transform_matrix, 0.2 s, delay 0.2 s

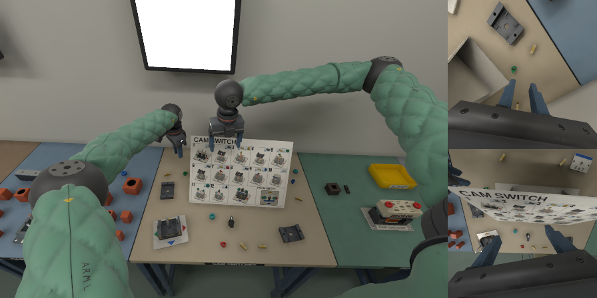R 650 -302 1170, 0 0 -100, -50 -87 0, 90. L 884 -239 1001, -7 0 -100, 99 -12 -7, 29. Base. Camera 274 112 1681, 49 -54 -69, -70 -71 5
right matrix: 0.869 -0.495 -0.004 0.650 -0.495 -0.869 0.003 -0.302 -0.005 -0.001 -1.000 1.170; gripper: 0.090
left matrix: 0.122 0.990 -0.074 0.884 0.993 -0.122 0.004 -0.239 -0.006 -0.074 -0.997 1.001; gripper: 0.029
base: 0.000 0.000 0.000

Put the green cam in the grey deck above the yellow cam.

right matrix: 0.868 -0.496 -0.003 0.649 -0.496 -0.868 0.003 -0.301 -0.004 -0.001 -1.000 1.171
left matrix: 0.083 0.994 -0.072 0.849 0.997 -0.083 0.008 -0.237 0.002 -0.072 -0.997 0.935
